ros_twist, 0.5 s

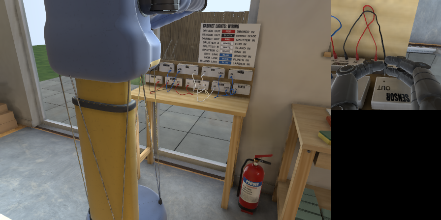R 710 141 1004, 11 -1 -99, 2 100 -1, 2, tips 0 -15 159, 15 7 160, -15 12 161. Camera -963 -661 1377, 86 34 -37, 38 -93 1

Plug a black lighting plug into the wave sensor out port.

twist: {linear: {x: 0.012, y: 0.000, z: 0.002}, angular: {x: 0.00, y: 0.00, z: -0.03}}
gripper: {position: 0.000}
thumb: {thumb_x: 0.000, thumb_y: 0.000, thumb_z: 0.000}
index: {index_x: 0.000, index_y: -0.002, index_z: -0.001}
middle: {middle_x: 0.000, middle_y: 0.000, middle_z: 0.000}
